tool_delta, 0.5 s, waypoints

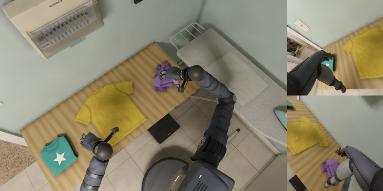R 150 989 487, 0 100 0, -84 0 55, 96, tips 15 -12 123, 21 106 124, 4 106 125, -13 107 122, -28 104 102. L -242 1017 161, 0 100 0, 84 0 -55, 96, tips 15 12 123, 21 -106 124, 4 -106 125, -13 -107 122, -28 -104 102. Base. Camera 1266, 0 92 38, 100 0 0

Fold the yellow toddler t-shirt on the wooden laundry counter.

R500500500 L500500500 B631500500
